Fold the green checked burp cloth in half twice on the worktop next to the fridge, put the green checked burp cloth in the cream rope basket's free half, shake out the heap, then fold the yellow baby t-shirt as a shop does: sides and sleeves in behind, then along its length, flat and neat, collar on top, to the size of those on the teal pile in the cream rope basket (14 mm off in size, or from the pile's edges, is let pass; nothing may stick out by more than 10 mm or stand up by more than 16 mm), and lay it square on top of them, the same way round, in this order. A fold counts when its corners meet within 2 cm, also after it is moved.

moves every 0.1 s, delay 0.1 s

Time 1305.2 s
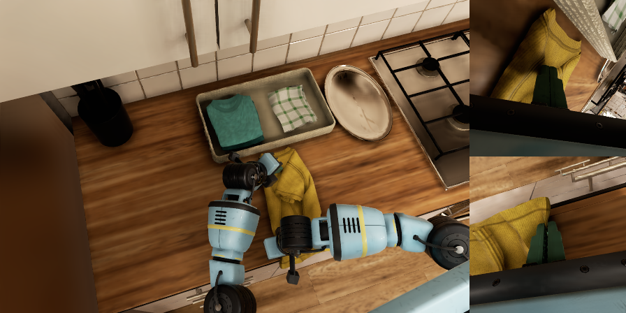C565 R531758293495600499403495475003e610689287 L535756357556572542557430543000e498726258

hold
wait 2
R499499500500501501500
R497497499
R496495499499502502500
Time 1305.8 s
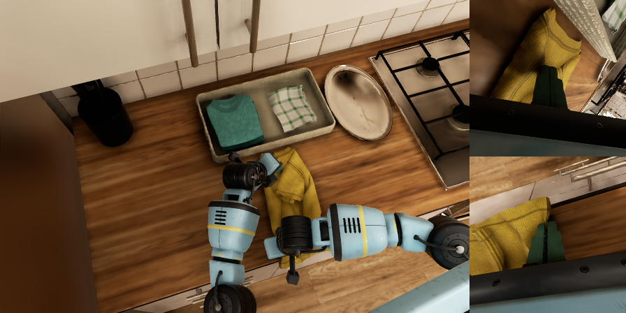C565 R531758292494600499403494476002e610689287 L535756357556572542557430543000e498726258

R494494499499503503500
R493495499499503504500
R492496499499502505500
R492497499499502505500
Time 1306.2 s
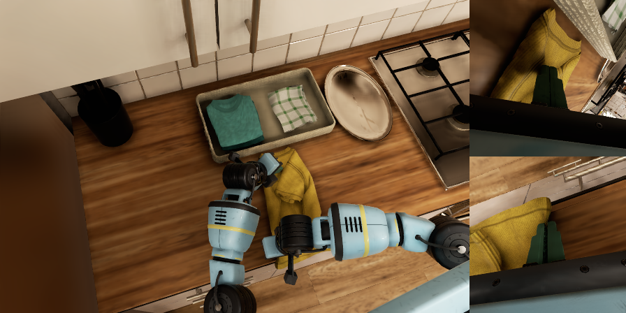C565 R528755292490599498403489479002e610688287 L535756357556572542557430543000e498726258

R493498499499502504500
R494499499499501503500
R496499499499501503500
hold
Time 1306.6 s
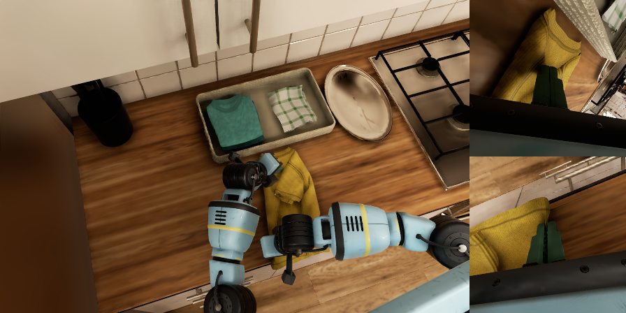C565 R526754291484599497403484481002e611688287 L535756357556572542557430543000e498726258

hold
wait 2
R500498500500500501500
R501495500500499502500
R503493500499499504500
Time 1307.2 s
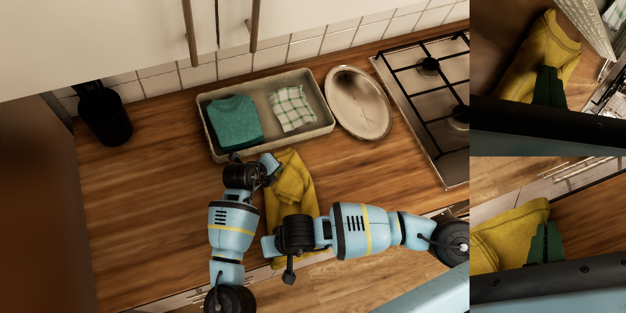C565 R525754291483598497403482482002e611688288 L535756357556572542557430543000e498726258

R504492500499499505500
R504491501499499505500
R504492500499499505500
R504493500499499505500
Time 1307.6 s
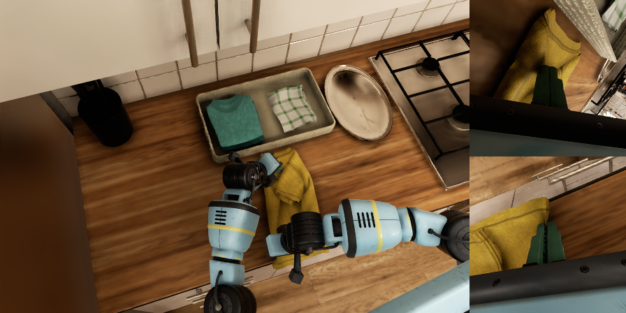C565 R527750291476597495405476481002e617686290 L535756357556572542557430543000e498726258

R505494501499499505500
R505496501499499505500
R505498501498499506500
R506499500498499507500
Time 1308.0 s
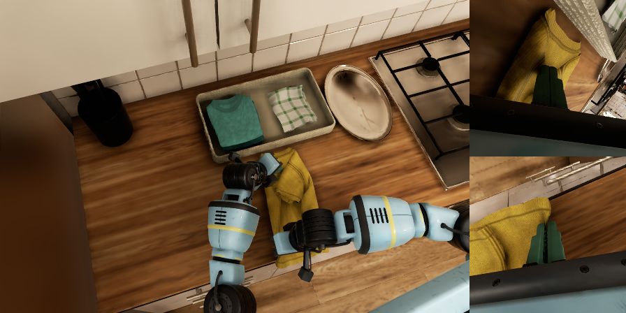C565 R529748291469595494407468479002e623686292 L535756357556572542557430543000e498726258

R506499500498498507500
R506499500498498507500
R507499501498499508500
R508499501498500508500
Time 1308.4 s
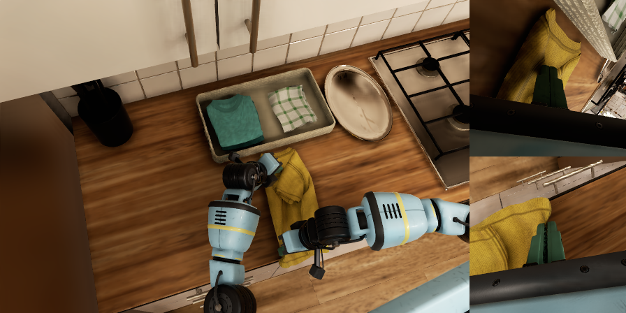C565 R532747291460591490412458478002e631687296 L535756357556572542557430543000e498726258

R508499501498499508500
R507499501498499508500
R507499501498499507500
R507499501498499507500
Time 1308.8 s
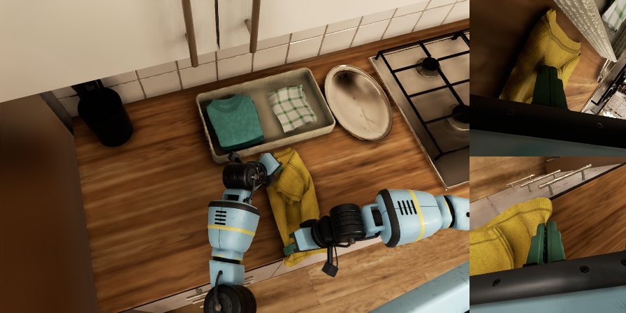C565 R535747292449585487418447479002e640690299 L535756357556572542557430543000e498726258

R507500501498499508500
R506501501498499508500
R506502501498499507500
R506503500498499507500
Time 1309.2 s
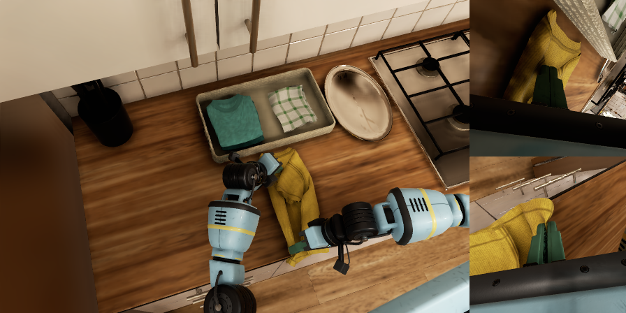C565 R538746292440578484425438479002e648694301 L535756357556572542557430543000e498726258

R507504501498499507500
R507504501498499507500
R506504501498499507500
R505505501498499507500
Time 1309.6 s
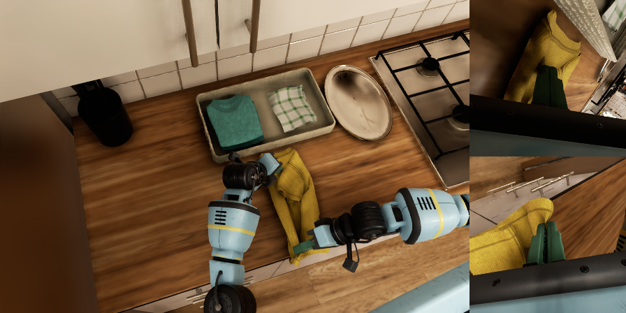C565 R541748292432571481432430480002e655700302 L535756357556572542557430543000e498726258

R505505501498499507500
R506505501498499506500
R506505501498499506500
R505505500498500506500
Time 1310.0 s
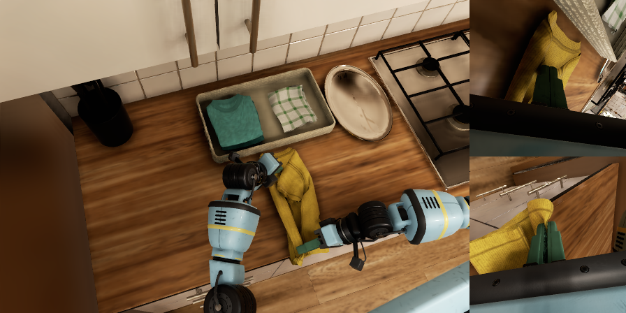C565 R544750293426563478439423481002e661707302 L535756357556572542557430543000e498726258

R505506501498500505500
R504505501498500505500
R503505501499500504500
R502504500499500503500
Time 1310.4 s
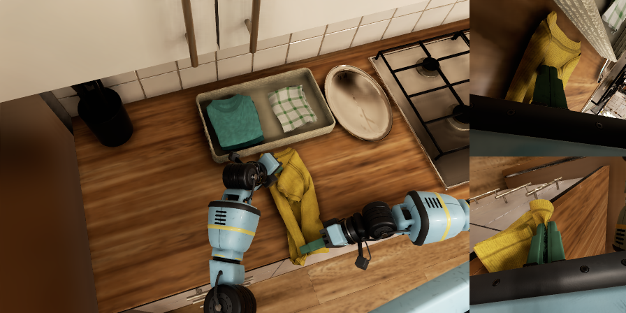C565 R546752293421556476446417484002e666713302 L535756357556572542557430543000e498726258

R501502500499500502500
R501501500
R501501500500500501500
hold
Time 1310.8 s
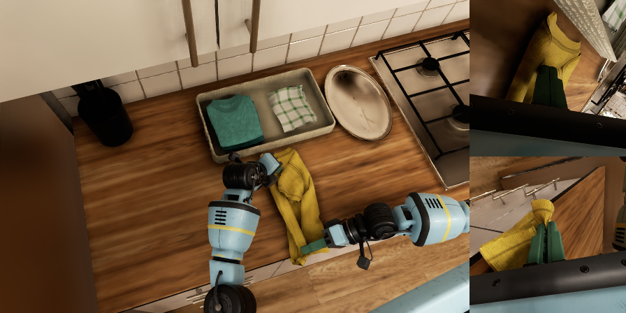C565 R546753293419554476449416484002e668716302 L535756357556572542557430543000e498726258

hold
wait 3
R499500501
R498499502
R497499503500501500500
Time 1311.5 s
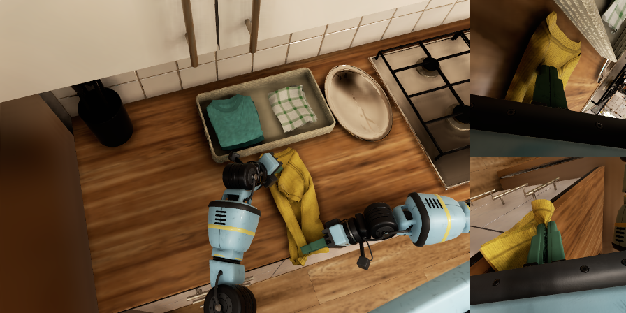C565 R546753294419553476449415484002e668716302 L535756357556572542557430543000e498726258

R496500504500502500500
R496500504499502500500
R497499504
R498499503500501500500
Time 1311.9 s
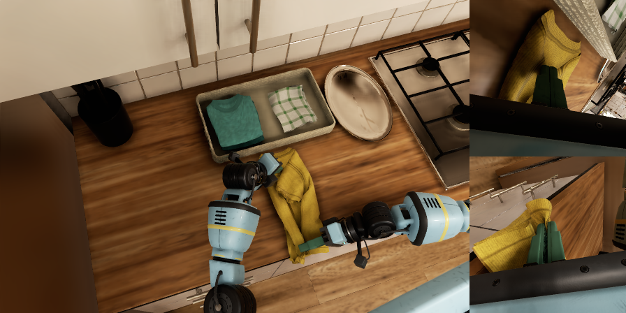C565 R545753295418553477449415486002e667716302 L535756357556572542557430543000e498726258

R498500502
hold
hold
hold
R498499499500500500510
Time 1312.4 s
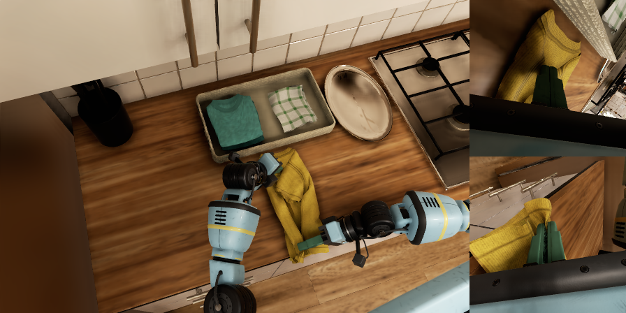C565 R544753296418553478448415486002e666715302 L535756357556572542557430543000e498726258

R497498499500500500512
R497497499
R498497500500501500504
R498498500
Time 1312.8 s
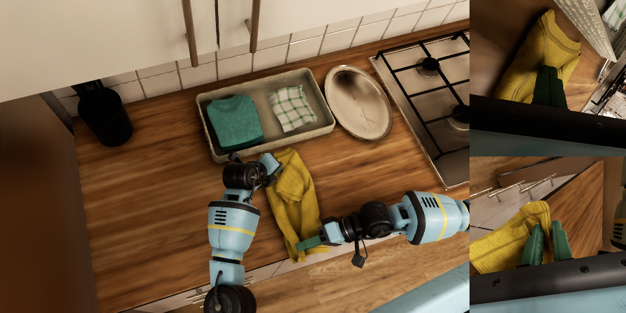C565 R543751295418553478448415486018e665715302 L535756357556572542557430543000e498726258

R499498500
hold
hold
R504499502
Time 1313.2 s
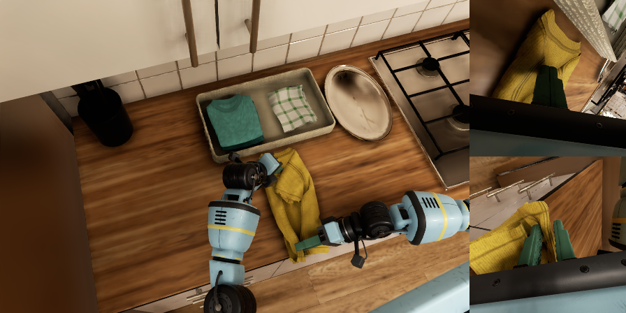C565 R543751295418554479448416487018e665714302 L535756357556572542557430543000e498726258

R508497503
R512495504
R515494504 L500501500
R517494505500500499500 L499495500
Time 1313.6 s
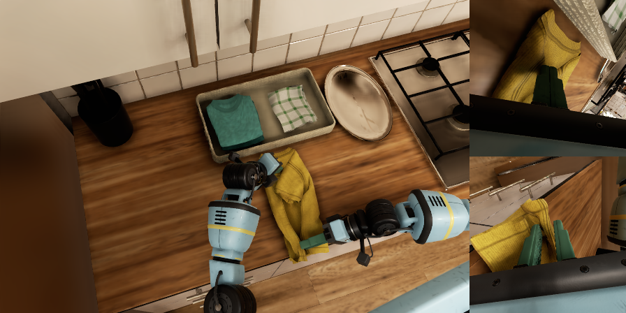C565 R547749296418553479448416487018e668714302 L535756357556572542557430543000e498726258

R516494505500501498496 L499489500
R516494505500502497500 L499483500
R517494505501503496500 L498481499
R517494504501503496500 L496484498500500501500
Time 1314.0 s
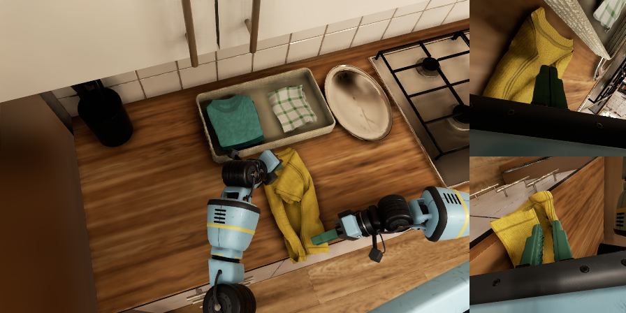C565 R554747299420556481445417487014e674712300 L535751357556572541557431543000e498724258

R518494505501502496497 L494487496499500501500
R517495504500502496500 L491490493499500501500
R517494504501502496500 L488490491499500501500
R517495505501502496500 L486491489499501501500
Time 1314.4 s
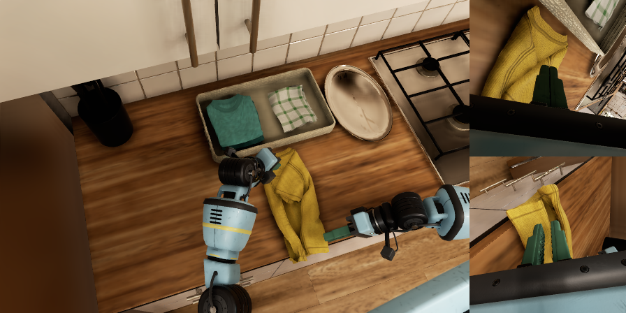C565 R561744300422561484440420488011e680707298 L532746356555573541558432544000e495721257

R517495505501502496500 L485492487499501501500
R517495505500503496500 L482493484499500501500
R517495505500503496496 L479494482499500501500
R516496506501502496500 L477495480499500501500
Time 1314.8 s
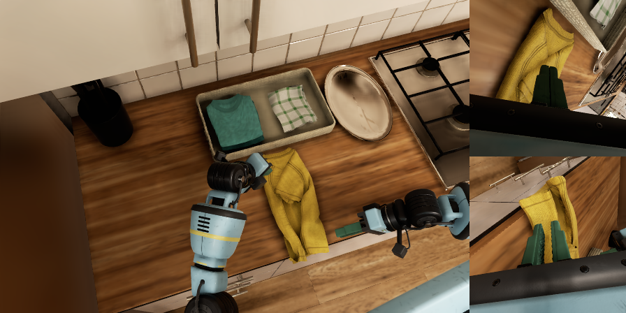C565 R569742303426566488435425490011e686704296 L524742349553575540560434545000e488720253

R516496507501502496500 L476496479499500501500
R516496509500503496500 L477497480499500501500
R516497510500503496497 L480499482
R514497510500503496500e507492495 L484500485499500501500
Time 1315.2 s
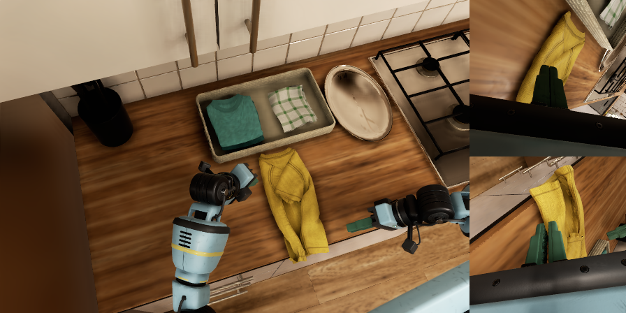C565 R576740306429570491431428492005e690702294 L515740341552576539561435546000e478721246

R511497509500502496500 L488500489
R509498507501501497500 L494499495
R506499505501501498500 L498500499
R503500503500501499500
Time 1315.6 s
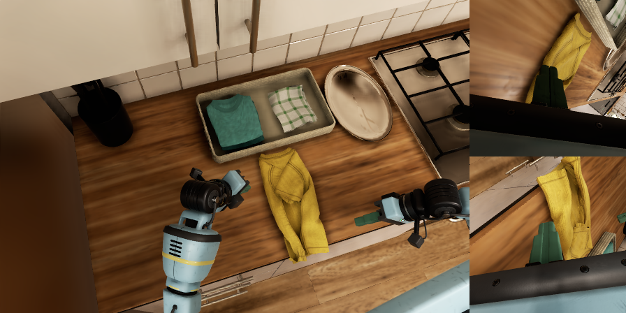C565 R581739310433574494426433494000e693699292 L510740336551577539561436546000e473722241

hold
hold
R500500500
R499500502
R495500509500501500500 L502500502
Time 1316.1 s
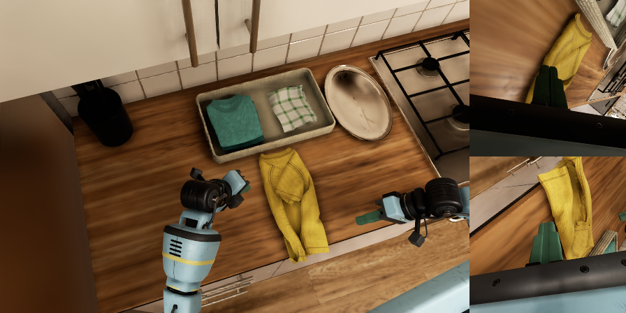C565 R582739310433574495426433494000e693699292 L510740336551577538561436546000e473722242

R490500517500503500500 L504500505500499500500
R484501525500504500500 L506501508501497500500
R480501531500505500500 L508501509501496500500
R480502532500506500500 L508501509500496500500
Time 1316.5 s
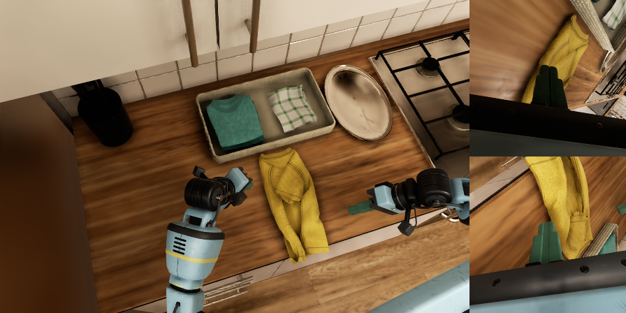C565 R576739319433574497426433498000e688699294 L512740339550576541560435547000e475722243

R481501531501506500500 L507501510500497499500
R481501531501506500500e475499508 L507501510501497499500
R481502529500505500500e475499507 L507502510501496500500
R482503527500505500500e475499506 L507503510500496500500
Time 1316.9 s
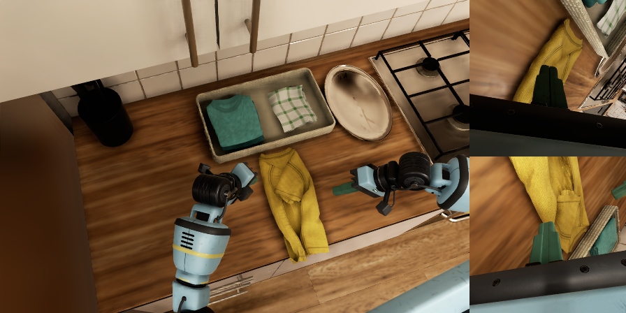C565 R568739333433574503426433504000e676699299 L515741343549576543557435550000e477722245

R483503527501506500500 L508503510500497500500
R484503526501506500500 L507503509501497500500
R484502524500506500500 L507502510501496499500
R485503522500506500500 L506504510500496499500
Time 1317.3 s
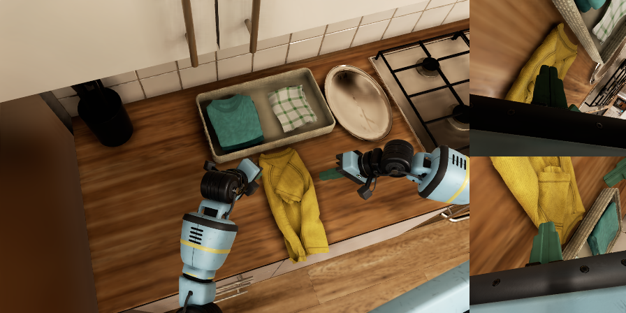C565 R560741344434574509426433510000e665700301 L519742347547575546554434552000e480722248

R485504522501506500500 L506505510500496500500
R486504521501506500500 L507504510501497500500
R486504519500506500500 L506504510501497500500
R487505518500506500500 L505505510500496500500
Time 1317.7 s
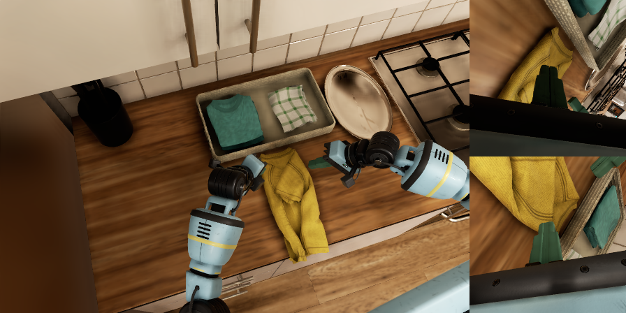C565 R554742353435574514427433516000e655701302 L521744351545575549551434555000e484722250

R487506517501505500500 L506506510500496499500
R488508516501504500500 L506508510
R489511514500503500500 L506511510501498500500
R491516511 L505514509
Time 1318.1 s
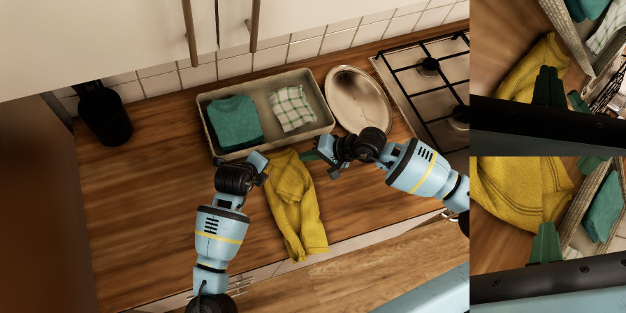C565 R548746361436574519429433521000e645704302 L524747356543574551547433557000e488722253

R492520508 L504516508
R494517506 L503514506
R496512504 L502510504
R498506502
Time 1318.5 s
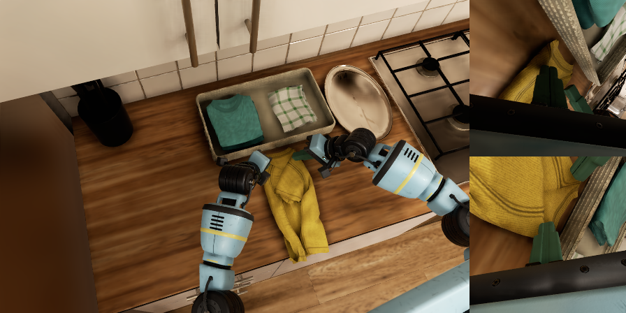C565 R545753364436574519429433522000e637709301 L526753359542574552547433557000e491725255

L500501500
R500500500
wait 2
L500501500
R501501500 L500502500
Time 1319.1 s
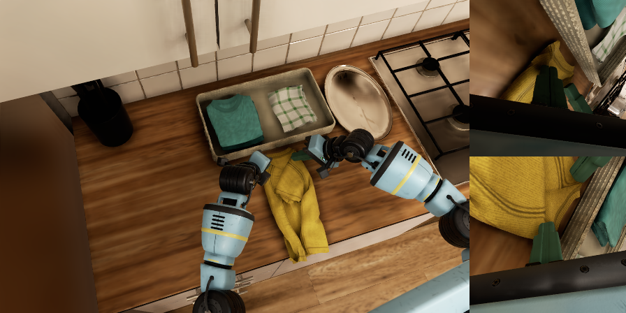C565 R544754365436574519429433522000e636710301 L526754359542574552547433557000e492725255

R501502500 L500502500
R500503500 L500502500499500500500
R500502500501500500500 L500503500
R500502500
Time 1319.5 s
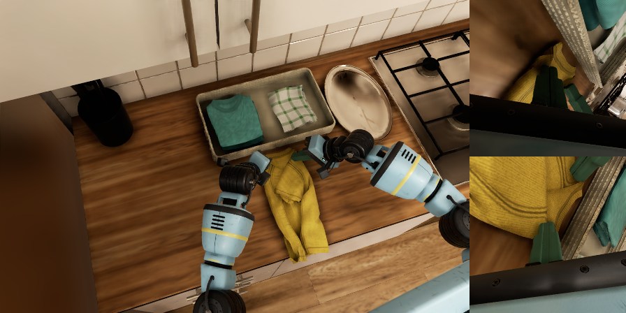C565 R544755365436574520429433522000e636711301 L526755360542574552547433558000e492725255

L500502500
R500501501
hold
hold
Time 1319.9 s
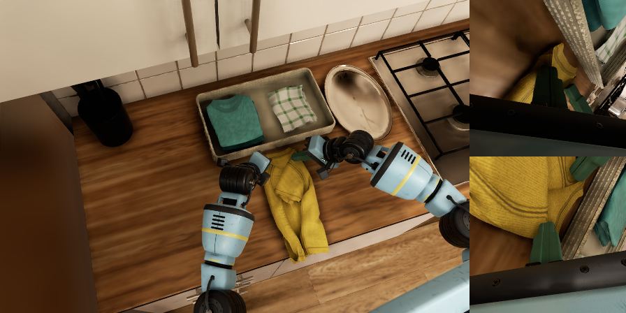C565 R545755365436574520429433522000e636711301 L526756360542574552547433558000e492726255

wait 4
R500501500 L500501500
hold
hold
hold
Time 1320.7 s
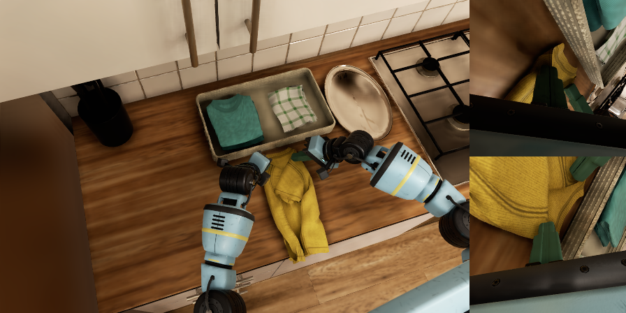C565 R544756365436574520429433522000e636711301 L526756360542574552547433558000e492726255

R500501500
L499501500
hold
hold
R501501500 L499501500
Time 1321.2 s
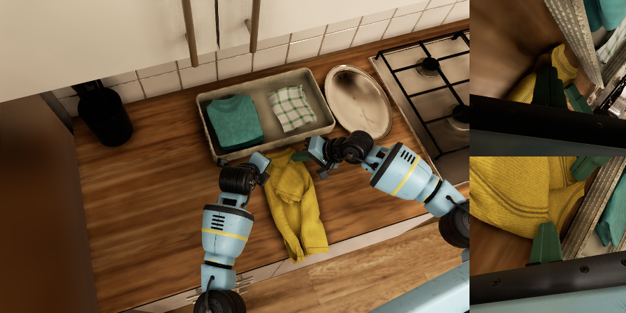C565 R544756365436574520429433522000e636711301 L525756359542574552547433558000e492726255

R503501501 L497501500
R504501501 L496500499
R504501501 L495500499
R504501501 L495501499
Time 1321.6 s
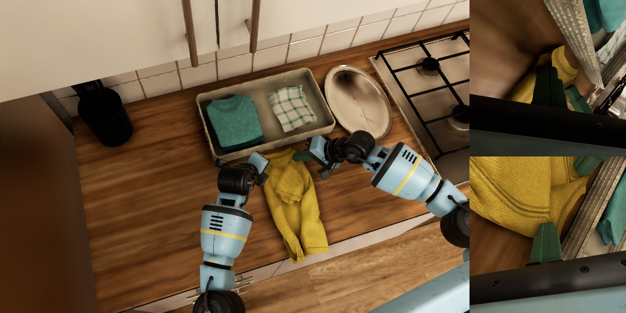C565 R546756365436574520429433522000e637711301 L524756359542574552547433558000e492726255

R505500502 L496501499
R505500502 L496500498
R505500501 L496500498
R503500501 L497500499
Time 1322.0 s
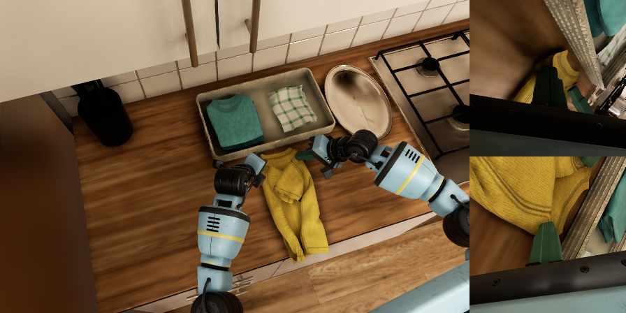C565 R548756366436574520429433522000e639711302 L522756358542574552547433558000e490726254

hold
R500501500
hold
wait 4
R500492500 L500492500
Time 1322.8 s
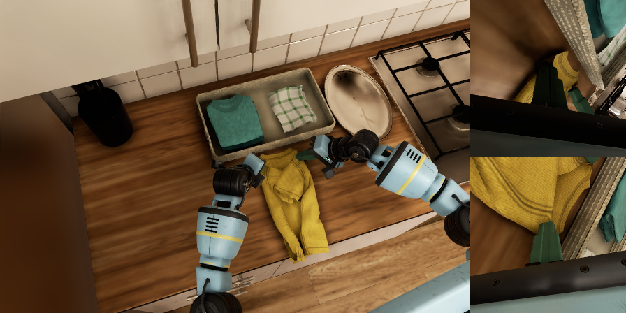C565 R548756366436574520429433522000e640711302 L522756358542574552547433558000e490726254

R500483500 L500484500
R500479499499499500500 L500479499500501500500
R502480497499498500500 L500481496500502500500
R504482492500496500500 L499482489501502500500
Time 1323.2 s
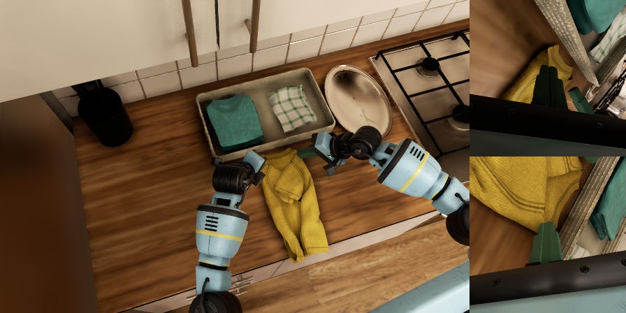C565 R549751366436574519429433522000e640709302 L522751358543575551547433558000e490723254

R508484488500495500500 L498485482501502500500
R511486483500494500500 L497487475501502499500
R514488479500494500500 L497488470500502499500
R515489476499495501500 L498489465500503499500
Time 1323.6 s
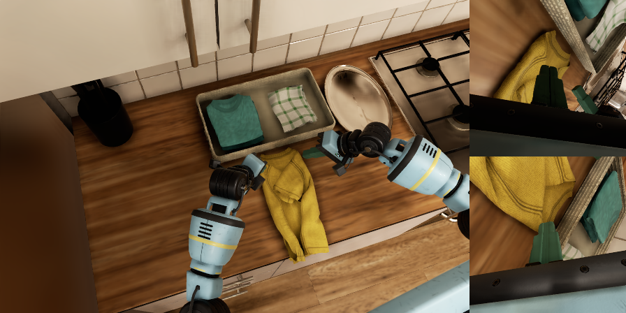C565 R551744362435574516428433517000e647705302 L521744352544574551549433555000e482723249

R516491474499495501500 L499490463
R516492472500494500500 L499493461500503499500
R516493471500494500500 L500494461
R514495471499494500500 L502495462501503499500
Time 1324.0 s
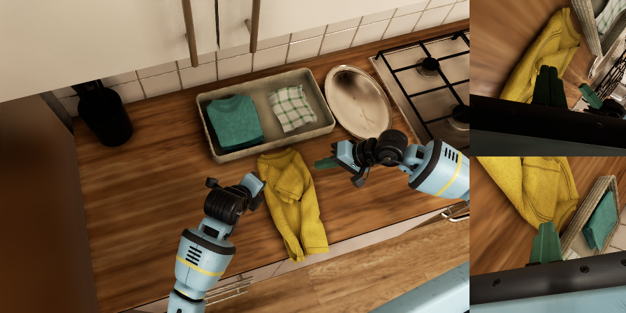C565 R559739349433574510427433511000e660702302 L520739335547573550550432553000e471724238

R512497471499494500500 L504496464
R510498472500494499500 L506498468500502499500
R507500473500494499500 L509500471501502499500
R504502473499494499500 L510501472502501498500
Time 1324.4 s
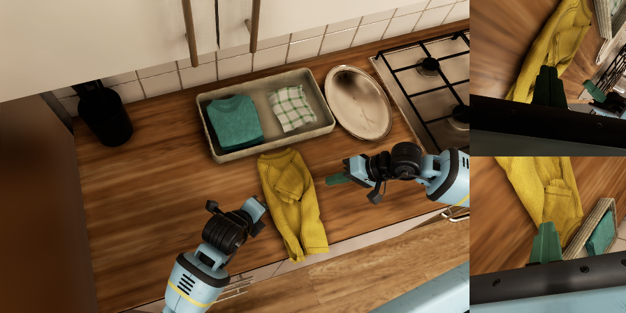C565 R564738337433574504426433504000e671700300 L522738319549572549551430551000e463726227

R502503472499493499500e508498498 L511503473
R500503471500493499500e505496498 L513505474501500498500
R498505470500493499500 L514506474502500497500
R497507468500493499500 L515507473
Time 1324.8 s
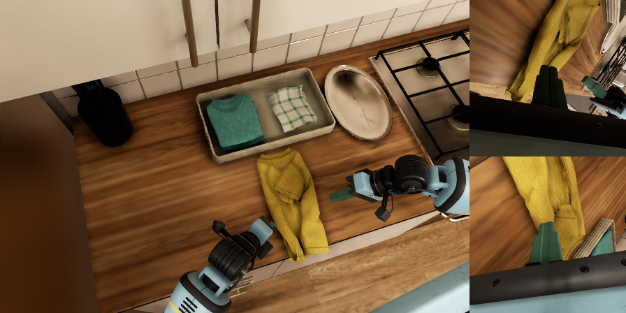C565 R566738324434575497425434497000e675699299 L527739307551569551549428549000e458727218

R495506469500493500500 L516507474502501498500
R495507471500494499500 L516509477502501498500
R495508474500495499500 L514509481501500498500
R495506480500496499500 L512507485501500499500
